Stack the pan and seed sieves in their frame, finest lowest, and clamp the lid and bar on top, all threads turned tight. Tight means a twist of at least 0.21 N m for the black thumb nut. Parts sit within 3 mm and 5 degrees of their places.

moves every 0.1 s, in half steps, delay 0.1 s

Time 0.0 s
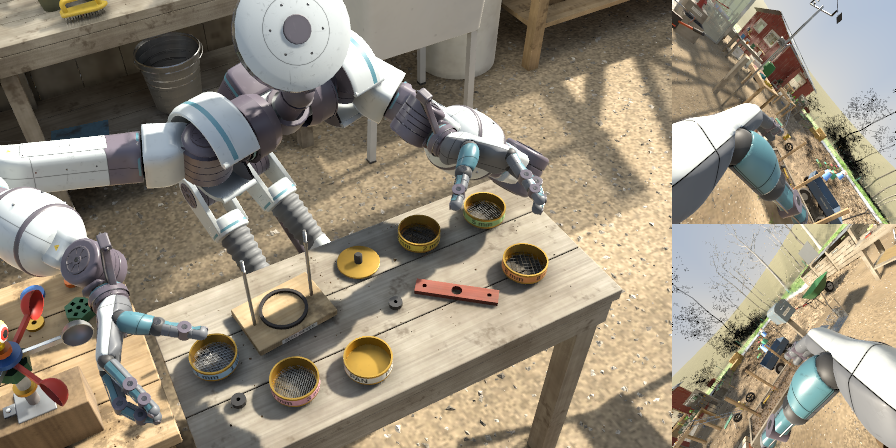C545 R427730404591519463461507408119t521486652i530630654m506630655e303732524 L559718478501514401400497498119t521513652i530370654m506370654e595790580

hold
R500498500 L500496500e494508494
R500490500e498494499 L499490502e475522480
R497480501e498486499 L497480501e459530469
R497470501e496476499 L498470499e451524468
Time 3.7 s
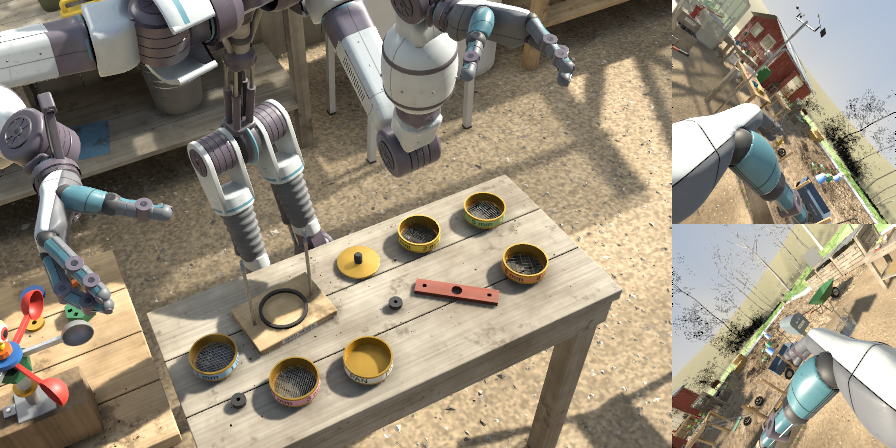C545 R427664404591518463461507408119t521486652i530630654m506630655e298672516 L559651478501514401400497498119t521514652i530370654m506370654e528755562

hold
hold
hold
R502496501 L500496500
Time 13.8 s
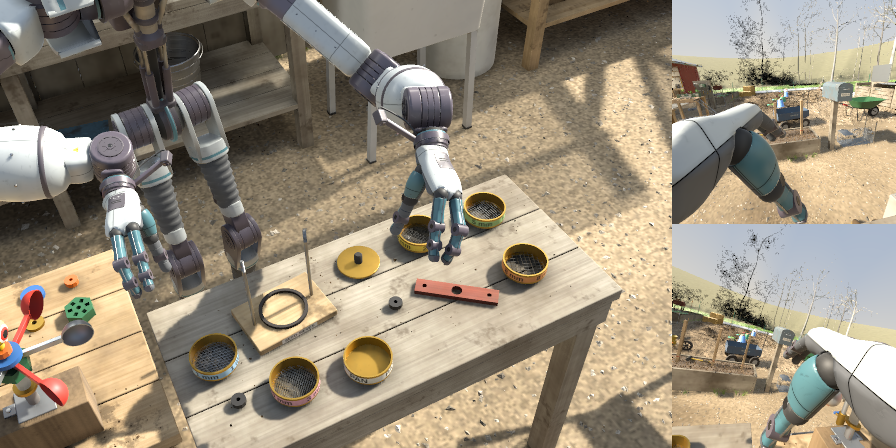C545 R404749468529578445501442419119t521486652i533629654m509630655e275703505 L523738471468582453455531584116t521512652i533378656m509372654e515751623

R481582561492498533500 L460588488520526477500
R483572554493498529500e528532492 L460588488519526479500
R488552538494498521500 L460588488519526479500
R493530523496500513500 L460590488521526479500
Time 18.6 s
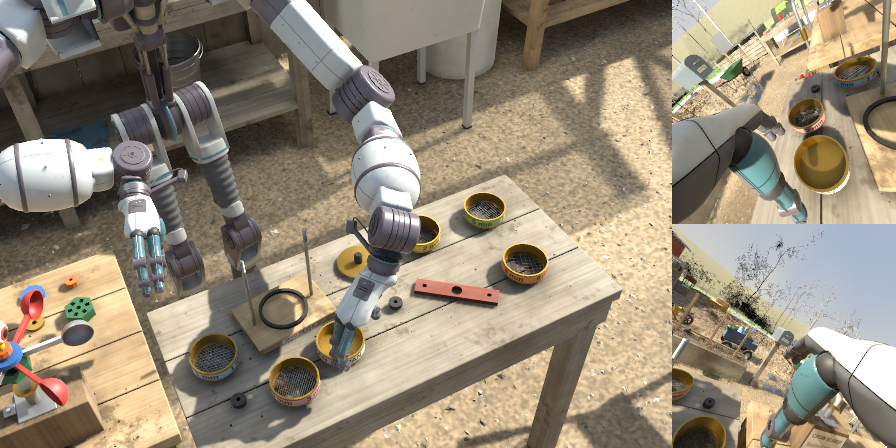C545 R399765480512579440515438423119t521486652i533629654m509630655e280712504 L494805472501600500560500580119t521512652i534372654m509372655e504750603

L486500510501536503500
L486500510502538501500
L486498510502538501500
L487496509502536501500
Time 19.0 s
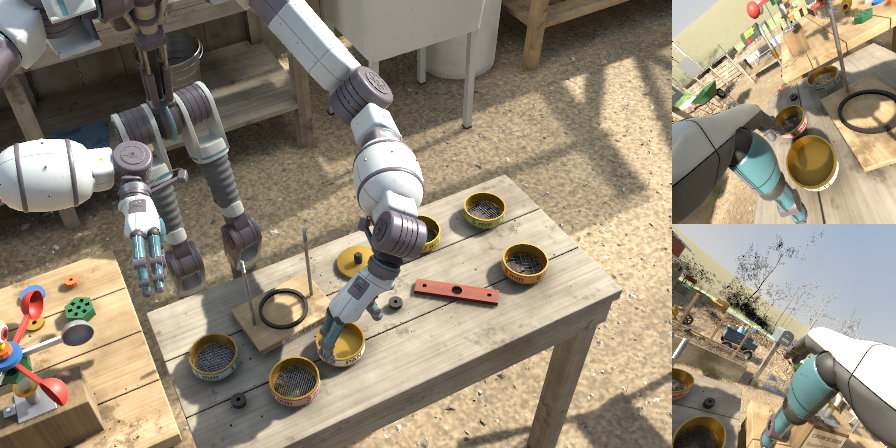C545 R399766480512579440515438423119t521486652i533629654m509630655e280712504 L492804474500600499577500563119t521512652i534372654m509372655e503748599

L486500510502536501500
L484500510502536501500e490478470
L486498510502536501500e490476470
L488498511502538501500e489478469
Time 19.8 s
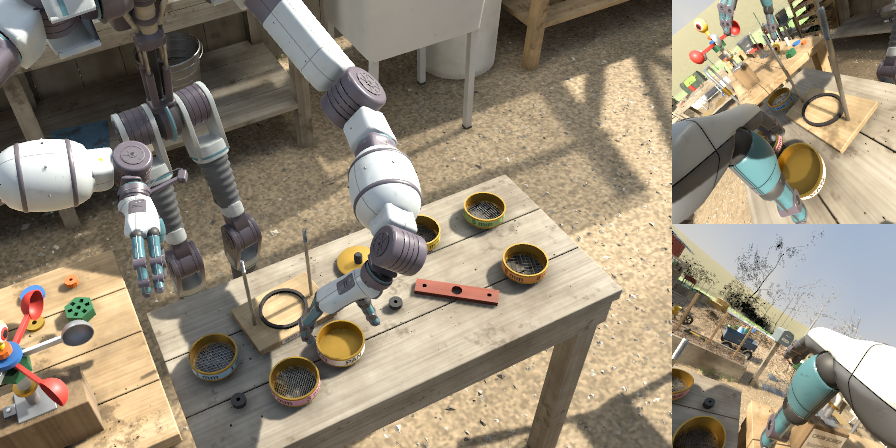C545 R399765480512579439515438423119t521486652i533629654m509630655e280711504 L486804479500600499599500513119t521512652i534372654m509372655e498740587

L494502505502516501500e491492482
L497502503503508499500
L500496500501504498500
hold
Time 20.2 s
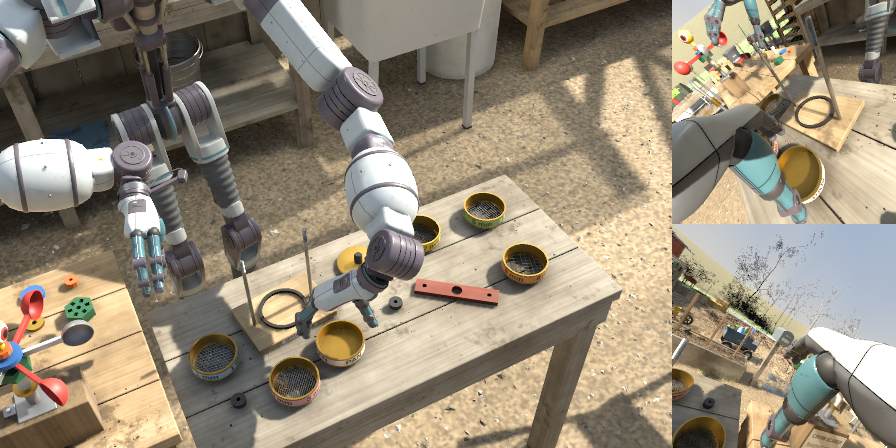C545 R399765480512579440515438423119t521486652i533629654m509630655e280712504 L485804479500600500600500505119t521512652i534372654m509372655e496738585

hold
hold
L500508500
L502520501
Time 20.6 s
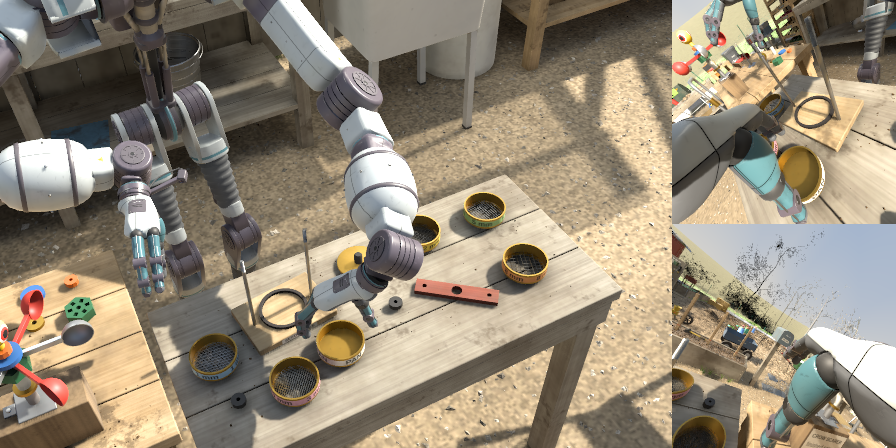C545 R399765480512579440515438423119t521486652i533629654m509630655e280712504 L485804479500600500600500505119t521512652i534372654m509372655e496739585

L502536501
L502544501
L499548502
L500544500t500496501i500503501m500501500
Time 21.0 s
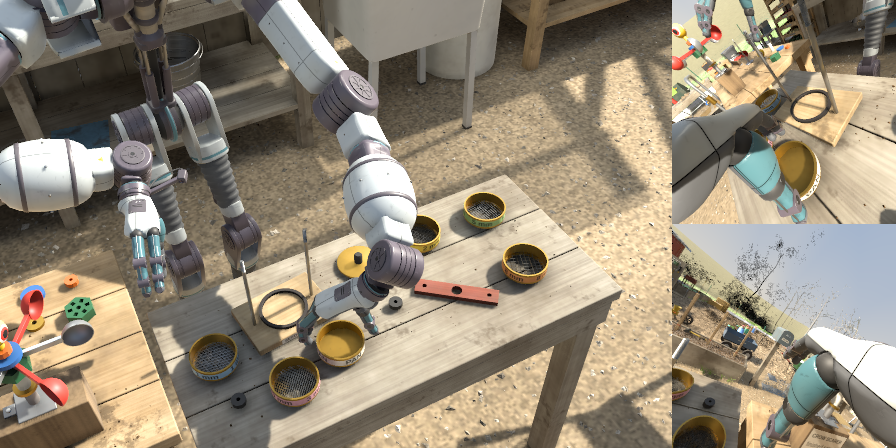C545 R399766480512579440515438423119t521486652i533629654m509630655e280712504 L486813480500600500600500505119t521512652i534372654m509372655e493740583

L500534500t500493501i500507501m500505500
L500524500t500490501i500510501m500508500
Lt500490500i500510500m500511500
L500504500t500497499i500502499m500505500
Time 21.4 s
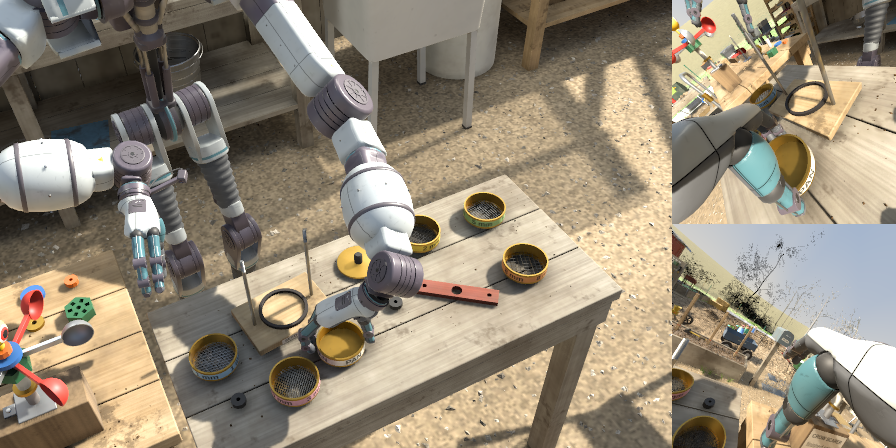C545 R399765480512579440515438423119t521486652i533629654m509630655e280712504 L485818479500600500600500505101t521502654i534382655m509380655e491741582

Lt500503500i500497500m500505500
Lt500493501i500502500m500503500
Lt500477502i499511502m500511500
Lt501461499i499519501m500517499
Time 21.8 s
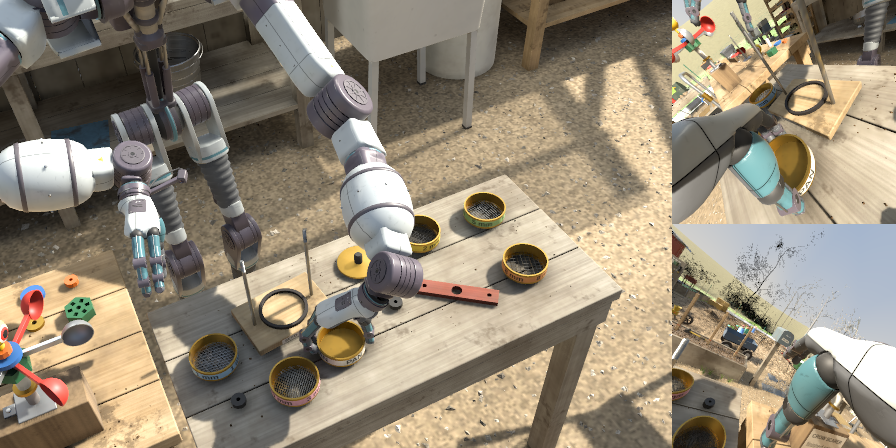C545 R399765480512579440515438423119t521486652i533629654m509630655e280712504 L485818479500600500600500505097t521501654i534383655m509383655e491741582

L500498500t502459498i499519501m500520498
L500488500i499520501m500521498
L499474497500498500500
L494452494500492500500
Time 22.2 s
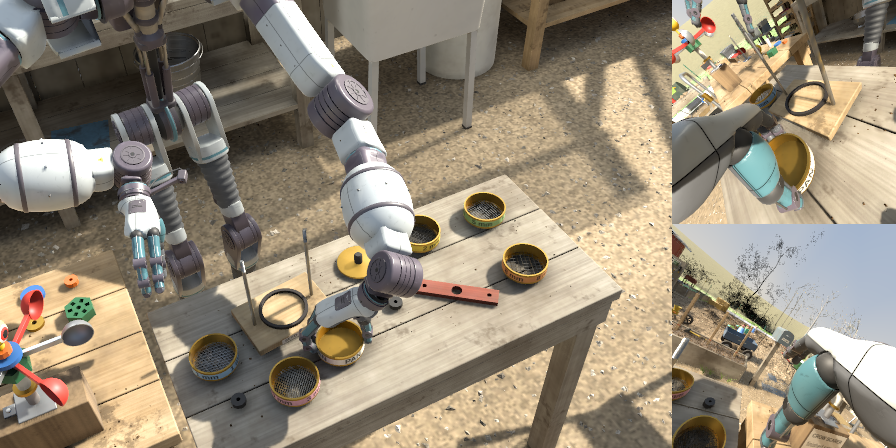C545 R399766480512579440515438423119t521486652i533629654m509630655e280712504 L485816479500600500600500506095t521499654i534383655m509383654e492741583

L485440489500484500500
L474450482500474500500
L468468475499466502500e514512523
L465478477499460502500e515518528
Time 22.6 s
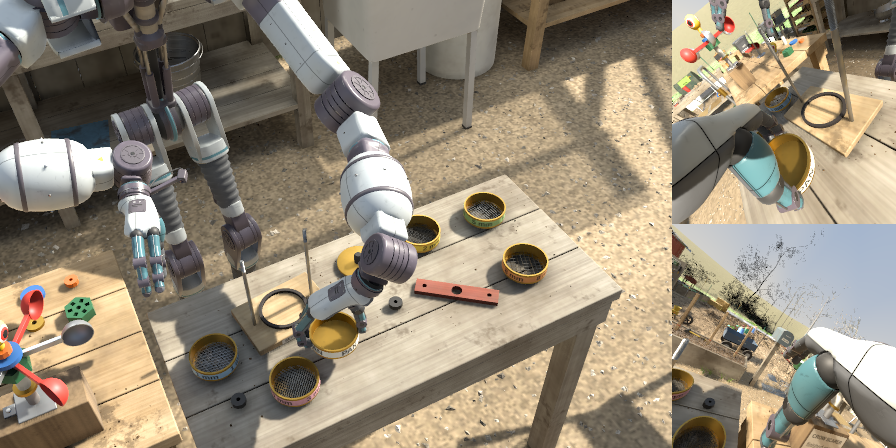C545 R399766480512579440515438423119t521486652i533629654m509630655e280712504 L481806476501600501597499523095t521499654i534383655m509383654e495743587

L466474481497460501500
L469470491497460501500
L473468500497460501500
L476464511497460501500
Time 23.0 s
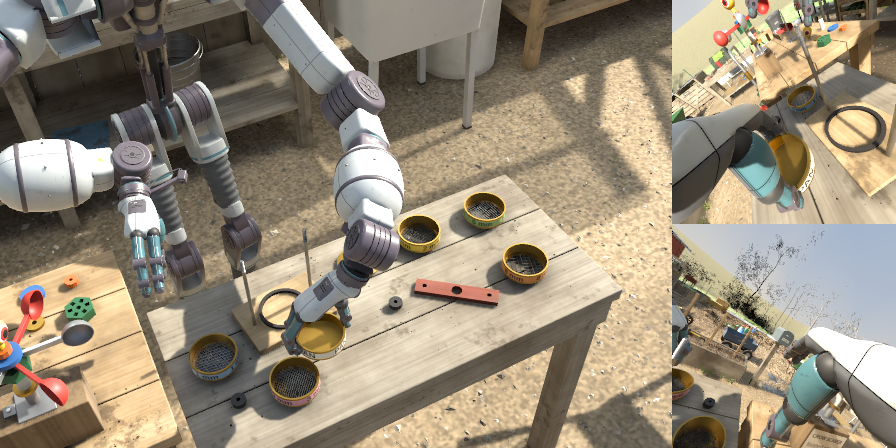C545 R399766480512579440515438423119t521486652i533629654m509630655e280712504 L474800474501600500587499550095t521499654i535383655m509383654e499747594

L480462519497460501500
L480462523499462502500
L480460525499462502500
L482460526499460502500
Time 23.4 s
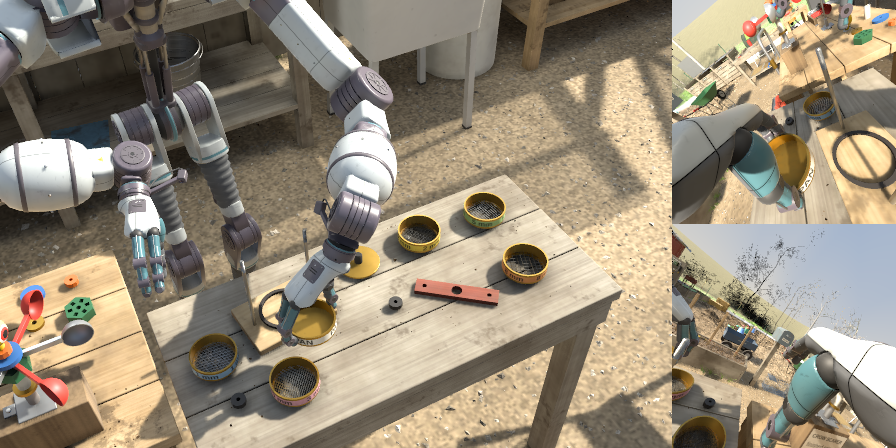C545 R399765480512579440515438423119t521486652i533629654m509630655e280712504 L470792478500600500569500572095t521499654i535383655m509383654e504751605

L482460526499460502500
L481460528499462502500
L481460528500462500500
L482458526500460500500
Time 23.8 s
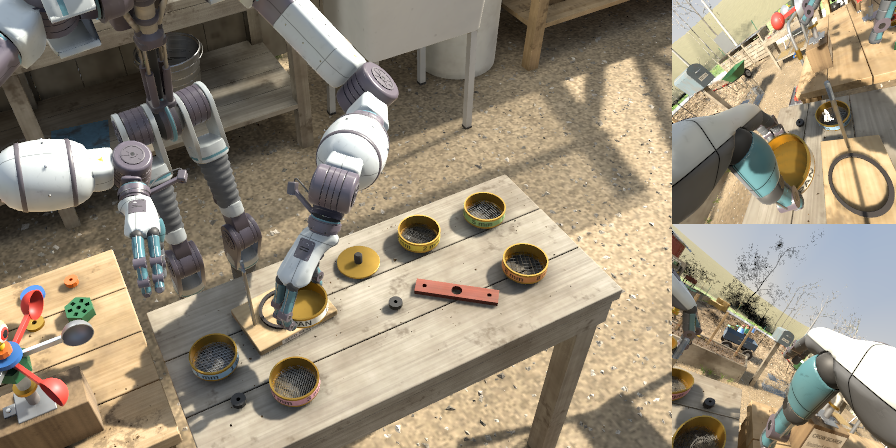C545 R399766480512579440515438423119t521486652i533629654m509630655e280712504 L467784484500600500546500589095t522499654i535383655m509383654e507754613

L482460526500460500500e508506521
L480458525500460500500
L479460527500462500500
L482460526500462500500
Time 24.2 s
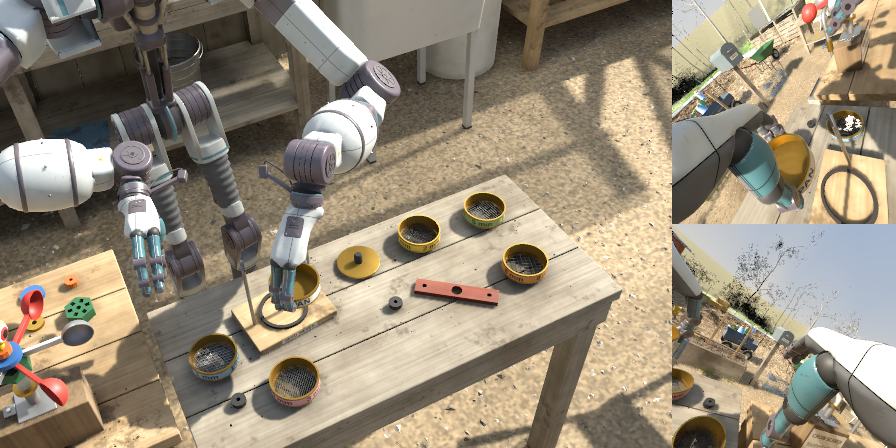C545 R399765480512579440515438423119t521486652i533629654m509630655e280712504 L463776489500600500518500598095t522499654i535383655m509383654e508756616

L482460526500462500500
L480458525500460500500
L479460527502460501500
L480460525502460501500
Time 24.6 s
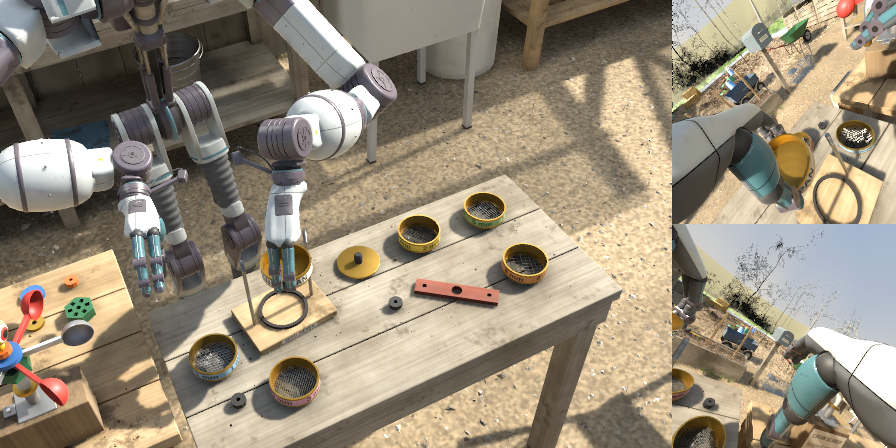C545 R399766480512579440515438423119t521486652i533629654m509630655e280712504 L459768495500600499489501599095t522499654i535383655m509383654e506758616

L482460526503462499500
L482460526501462498500i497520500
L480460525501462498500
L482462524503464499500
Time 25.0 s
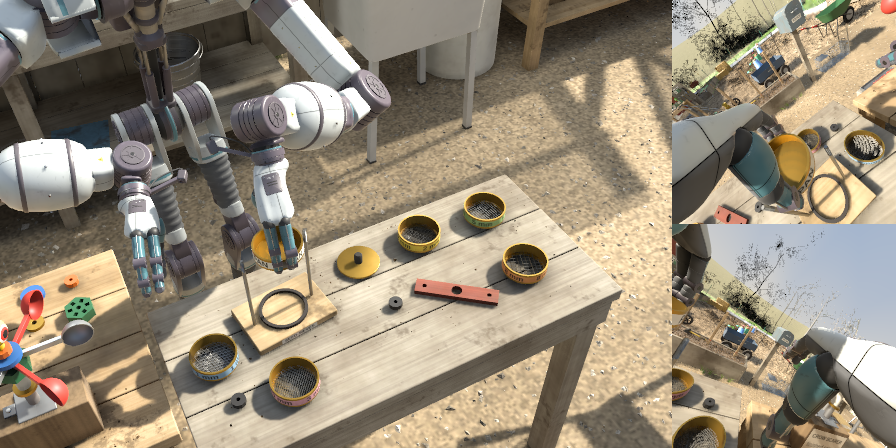C545 R399766480512579440515438423119t521486652i533629654m509630655e280712504 L456759501500600499462501592095t522499654i534384655m508383654e501760611

L483466520503468499500e483494467
L488476513503478499500
L491486508503488499500
L497494503502494501500
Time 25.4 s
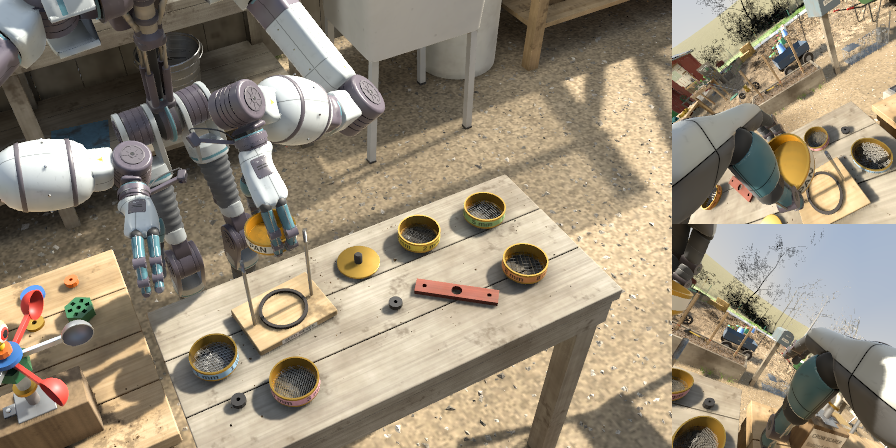C545 R399765480512579440515438423119t521486652i533629654m509630655e280712504 L453754504500600499447501585095t522499654i534384655m508383654e499759607

hold
L500500500
hold
hold
L500508500
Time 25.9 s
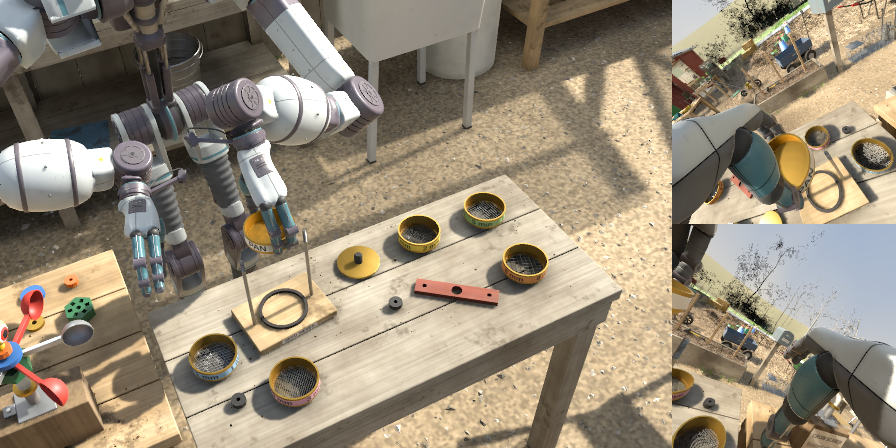C545 R399766480512579440515438423119t521486652i533629654m509630655e280712504 L453754504500600500446500584095t522499654i534384655m508383654e498759606

L499520502
L499542502
L499560502
L499580502
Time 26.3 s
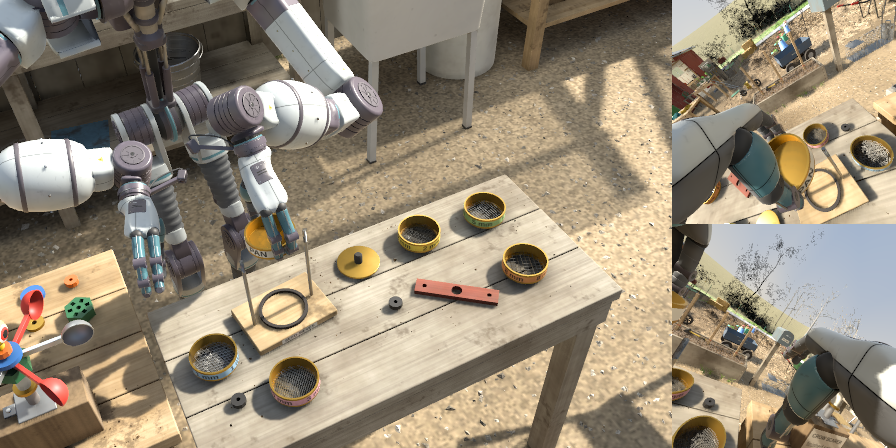C545 R399766480512579440515438423119t521486652i533629654m509630655e280712504 L453762504500600500446500584095t522499654i534384655m508383654e497762610

L501592503e497530543
L499598502e497528543
L500598500
L500600500
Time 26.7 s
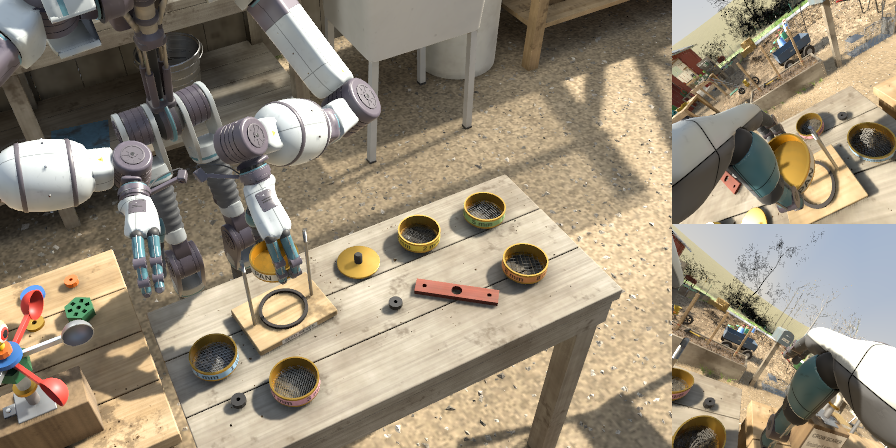C545 R399765480512579440515438423119t521486652i533629654m509630655e280712504 L453782504500600500445500584095t522499654i534384655m508383654e496769618

L499596502
L501586503e492520533
L499572502
L502548501
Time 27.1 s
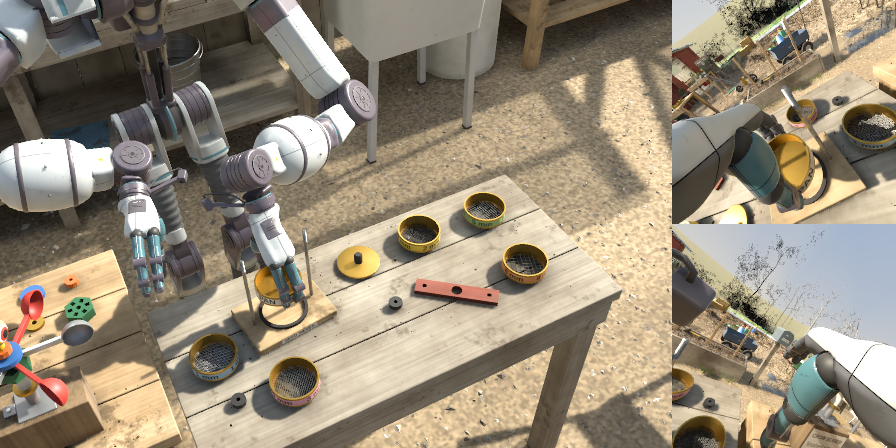C545 R399765480512579440515438423119t521486652i533629654m509630655e280712504 L453799504500600500445500584095t522499654i534383655m508383654e494773625

L499532502500502500500
L500512500
hold
hold
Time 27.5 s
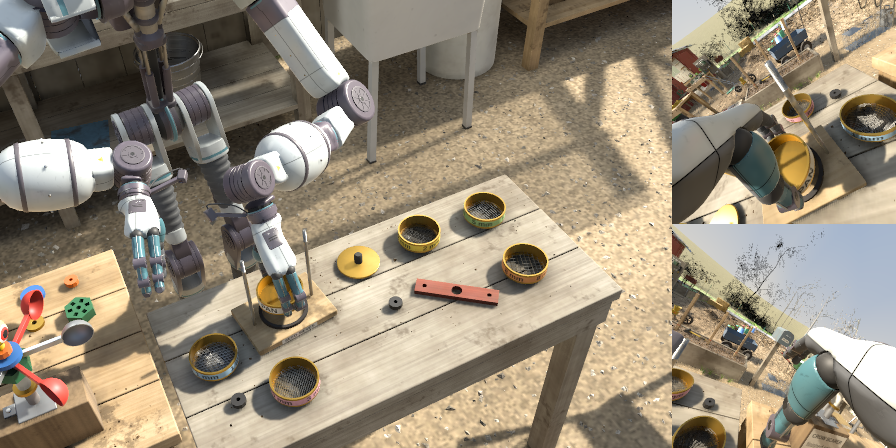C545 R399765480512579440515438423119t521486652i533629654m509630655e280712504 L453804504500600500446500584095t522499654i534383655m508383654e493774627

hold
L501508498
L499518496
L499528496
L499532496
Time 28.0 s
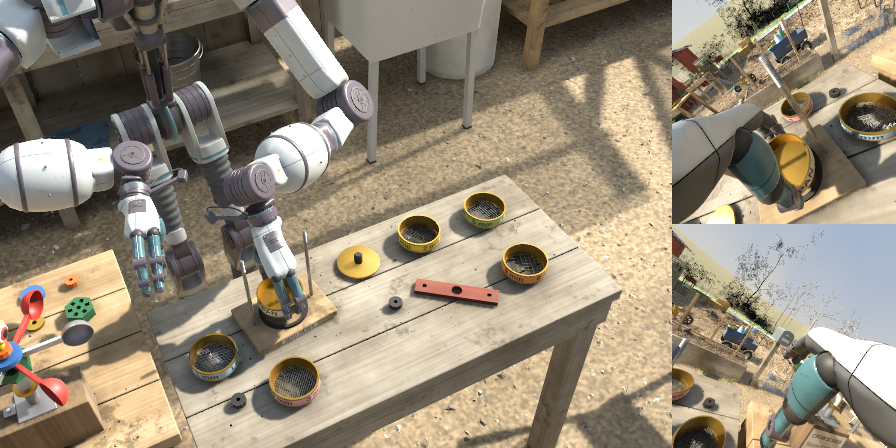C545 R399766480512579440515438423119t521486652i533629654m509630655e280712504 L453807504500600500446500584095t522499654i534383655m508383654e492775627

L501530498
L500522500t502462498i497521501m502521498
L500514500
L500514500e502500501
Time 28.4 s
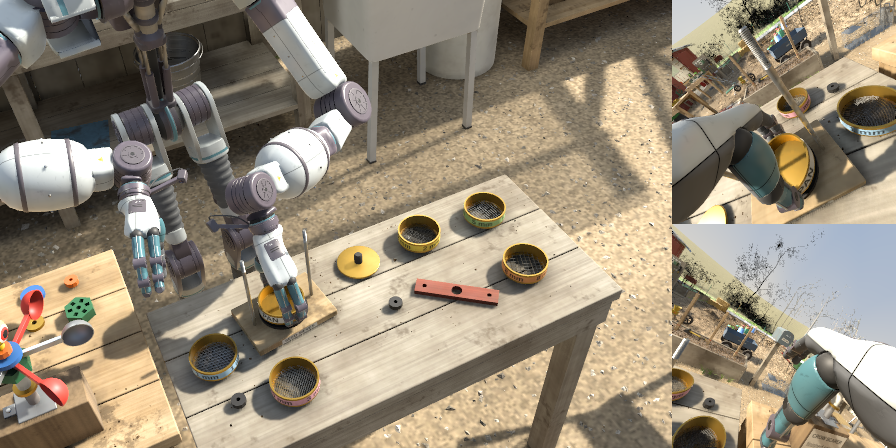C545 R399765480512579440515438423119t521486652i533629654m509630655e280712504 L453811503499600500446500584095t521499654i534384655m509383654e491776628

hold
L499512502
L499512502501500498500
hold
hold
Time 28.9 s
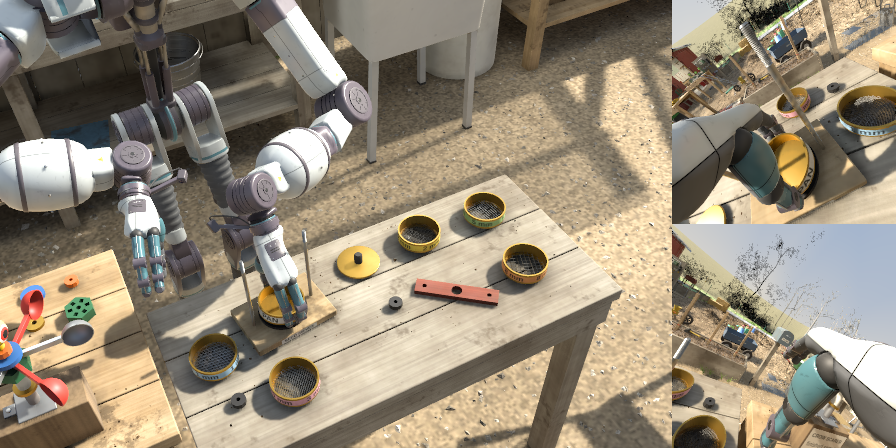C545 R399766481512579440515438423119t521486652i533629654m509630655e280712504 L453812503499600500446500584095t521499654i534384655m509383654e492776628

L501506498
L503502497
L504502499
L503504503
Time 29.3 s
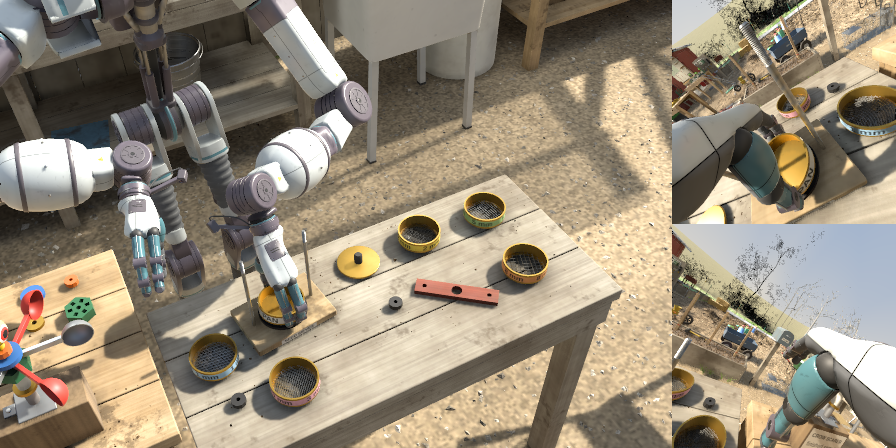C545 R399766480512579440515438423119t521486652i533629654m509630655e280712504 L453812503499600500446500584095t521499654i534384655m509383654e492776628

L501502504
L497500503
L495500503
L493502502
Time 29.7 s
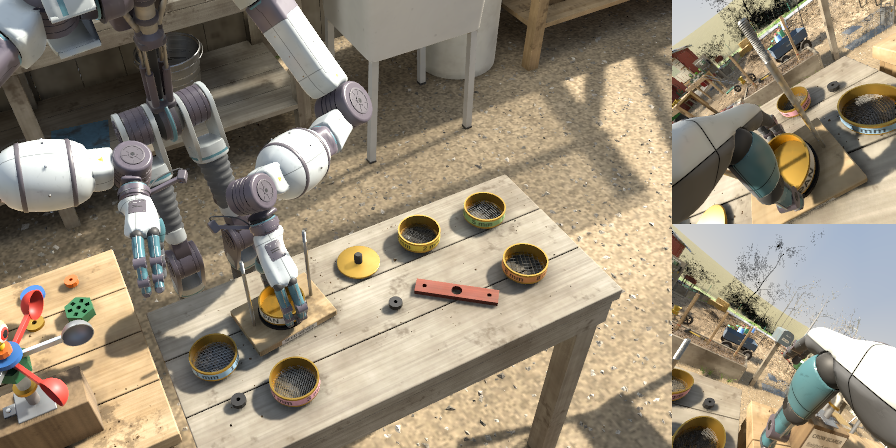C545 R399765480512579440515438423119t521486652i533629654m509630655e280712504 L453812504500600500446500584095t521499654i534384655m509383654e491776628

L494500498
L497500497
L500500494
L502500494
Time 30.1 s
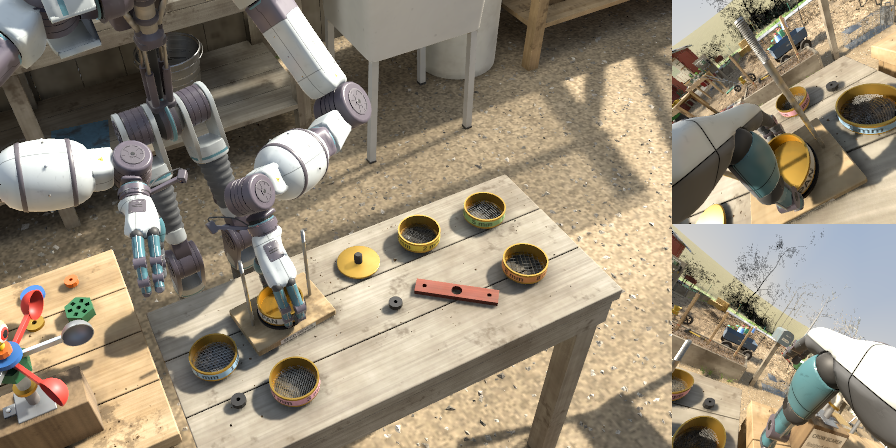C545 R399765480512579440515438423119t521486652i533629654m509630655e280712504 L453813503500600500446500584095t521499654i534384655m509384654e491776628

L505500497
L506500500
L504502501
L501506503
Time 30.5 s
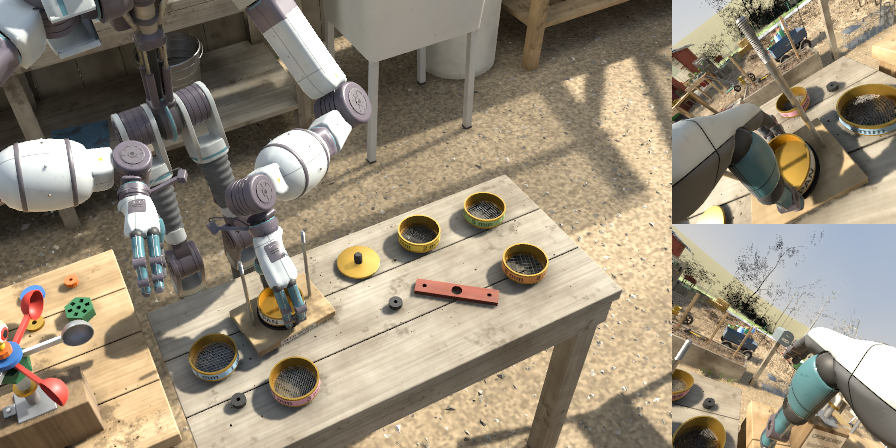C545 R399765480512579440515438423119t521486652i533629654m509630655e280712504 L453812503500600500446500584095t522499654i534384655m509384654e491776628

L499506504
hold
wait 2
L499502502t502471500i497515501m500515500
L497502501t501490501i499505501m500505500
